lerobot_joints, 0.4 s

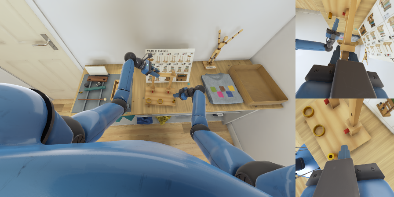R joints 4 23 63 38 -81 -85, 601 -116 794, 15 60 -79, 97 -24 0, 0. L joints 2 30 79 54 -96 109, 637 60 992, 13 -80 -58, 99 16 0, 29. Torso joints 685. Base. Camera 94 14 1593, 47 10 -88, 21 -98 0
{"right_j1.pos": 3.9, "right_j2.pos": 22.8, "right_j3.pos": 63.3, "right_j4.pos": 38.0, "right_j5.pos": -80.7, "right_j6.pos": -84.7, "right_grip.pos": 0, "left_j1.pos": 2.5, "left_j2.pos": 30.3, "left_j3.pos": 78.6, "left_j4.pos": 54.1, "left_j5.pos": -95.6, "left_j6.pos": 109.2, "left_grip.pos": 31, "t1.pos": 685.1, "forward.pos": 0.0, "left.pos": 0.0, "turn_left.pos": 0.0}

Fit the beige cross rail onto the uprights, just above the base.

{"right_j1.pos": 3.9, "right_j2.pos": 22.8, "right_j3.pos": 63.2, "right_j4.pos": 38.0, "right_j5.pos": -80.7, "right_j6.pos": -84.7, "right_grip.pos": 0, "left_j1.pos": 2.5, "left_j2.pos": 28.8, "left_j3.pos": 67.7, "left_j4.pos": 53.7, "left_j5.pos": -88.1, "left_j6.pos": 99.2, "left_grip.pos": 0, "t1.pos": 685.1, "forward.pos": -0.1, "left.pos": 0.0, "turn_left.pos": 0.0}
